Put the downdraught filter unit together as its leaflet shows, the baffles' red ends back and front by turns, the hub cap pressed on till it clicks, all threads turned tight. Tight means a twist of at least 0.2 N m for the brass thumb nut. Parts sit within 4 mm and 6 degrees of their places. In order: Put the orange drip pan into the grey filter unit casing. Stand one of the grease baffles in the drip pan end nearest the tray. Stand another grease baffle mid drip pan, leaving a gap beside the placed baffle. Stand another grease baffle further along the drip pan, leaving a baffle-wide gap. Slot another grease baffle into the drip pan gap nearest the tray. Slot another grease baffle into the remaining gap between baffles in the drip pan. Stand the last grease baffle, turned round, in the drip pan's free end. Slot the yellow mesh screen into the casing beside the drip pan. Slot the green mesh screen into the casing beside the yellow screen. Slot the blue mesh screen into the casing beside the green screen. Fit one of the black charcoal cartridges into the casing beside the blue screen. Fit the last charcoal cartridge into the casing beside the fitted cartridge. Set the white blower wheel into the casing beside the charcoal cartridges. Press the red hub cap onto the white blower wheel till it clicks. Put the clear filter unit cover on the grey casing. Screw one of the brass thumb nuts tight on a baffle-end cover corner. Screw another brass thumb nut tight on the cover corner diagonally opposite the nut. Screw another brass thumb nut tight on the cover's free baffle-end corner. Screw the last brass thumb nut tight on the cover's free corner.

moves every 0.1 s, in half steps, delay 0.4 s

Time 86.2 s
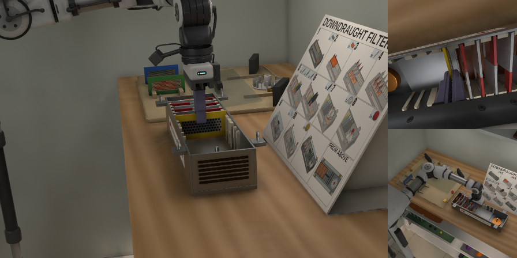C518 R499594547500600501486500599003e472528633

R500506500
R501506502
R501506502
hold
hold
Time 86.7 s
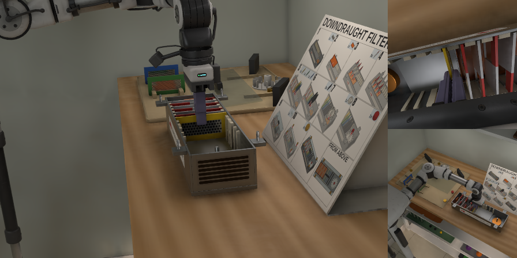C518 R499595547500600501486499599003e472528633

R500504500500500500510
hold
hold
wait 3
R498490501
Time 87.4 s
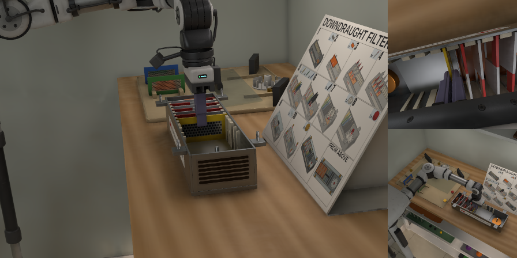C518 R499596547500600500486500599003e472529633

R500476500
R500456500
R499438503
R495436522
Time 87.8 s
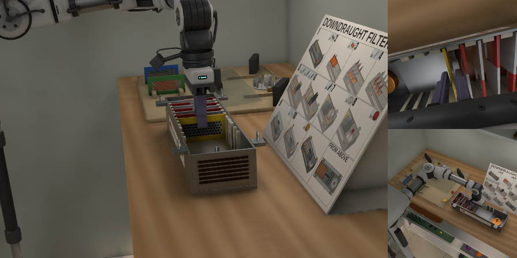C518 R499596547500600500486500599013e472529633

R490450553
R484470589500500500507
R478482618
R474490635
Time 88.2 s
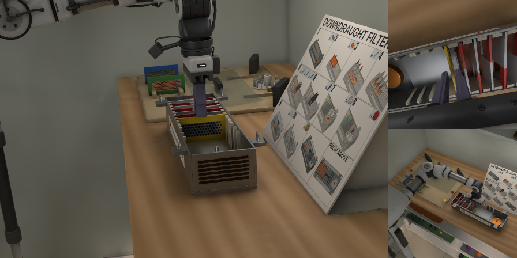C518 R499588547500600500486500599013e472525634

R472494643
R471500646
R470500649
R470502649
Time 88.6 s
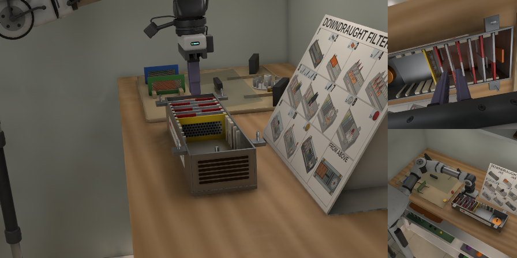C518 R496581563501600500486500599013e467520649

R472502648
R472502648
R470500649
R469500647
